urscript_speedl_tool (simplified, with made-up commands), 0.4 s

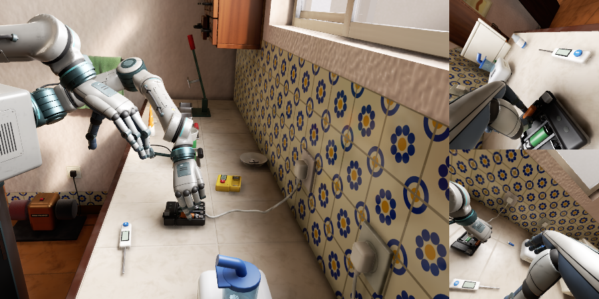R -194 267 623, 0 100 0, 99 0 -15, 93, tips 15 -10 122, 21 103 119, 4 105 123, -13 105 119, -28 101 98. L -68 501 754, 24 97 1, -10 2 99, 0, tips 15 -38 122, 16 -62 122, 7 -32 70, -8 -28 64, -17 -31 57. Camera 538, 2 39 92, 100 -5 0

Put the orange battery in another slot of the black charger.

right: speedl(in_tool([0.000, 0.000, 0.000, 0.00, 0.00, 0.00]), a=5)
right: rq_move(0)
right: set_thumb([0.000, 0.000, 0.000])
right: set_index([0.000, 0.000, 0.000])
right: set_middle([0.000, 0.000, 0.000])
right: set_ring([0.000, 0.000, 0.000])
right: set_little([0.000, 0.000, 0.000])
left: speedl(in_tool([0.000, 0.003, -0.005, 0.00, 0.02, 0.00]), a=5)
left: rq_move(255)
left: set_thumb([-0.004, 0.030, 0.012])
left: set_index([-0.003, -0.026, 0.004])
left: set_middle([0.000, 0.000, 0.000])
left: set_ring([0.001, 0.000, 0.002])
left: set_little([-0.002, 0.000, -0.006])
